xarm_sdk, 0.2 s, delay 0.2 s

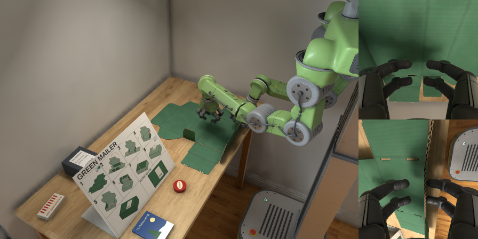R 372 -69 60, 28 9 -95, -96 5 -28, 30, tips 19 -22 130, 18 23 131, -18 23 131, -18 -22 131. L 508 -10 75, 0 -25 -97, 100 -3 0, 24, tips 18 21 130, 18 -19 129, -18 -18 129, -18 18 130. Base. Camera 47 1112 1042, 39 -67 -63, -87 -49 -1
right.set_servo_cartesian([371.9, -68.6, 59.6, -163.6, 5.9, -91.4])
right.set_gripper_position(200)
right.move_thumb(18.5, -22.5, 130.4)
right.move_index(18.4, 23.1, 131.2)
right.move_middle(-18.4, 22.6, 130.9)
right.move_ring(-18.4, -22.3, 130.8)
left.set_servo_cartesian([507.8, -9.9, 74.8, 179.8, 14.6, 88.4])
left.set_gripper_position(161)
left.move_thumb(18.3, 21.0, 129.6)
left.move_index(18.4, -18.9, 129.5)
left.move_middle(-18.4, -18.3, 129.3)
left.move_ring(-18.4, 18.0, 129.5)
base.move(0.0, 0.0, 0.0)

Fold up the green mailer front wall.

right.set_servo_cartesian([369.5, -67.9, 58.9, -163.6, 5.9, -91.4])
right.move_thumb(18.5, -21.9, 130.4)
right.move_index(18.4, 23.1, 130.9)
right.move_middle(-18.4, 21.6, 130.8)
right.move_ring(-18.4, -22.0, 130.8)
left.set_servo_cartesian([507.5, -9.2, 74.8, 179.9, 14.6, 88.4])
left.move_thumb(18.3, 19.8, 130.9)
left.move_index(18.4, -20.2, 130.9)
left.move_middle(-18.4, -20.5, 130.6)
left.move_ring(-18.4, 20.4, 130.8)
base.move(0.1, 0.1, 0.0)
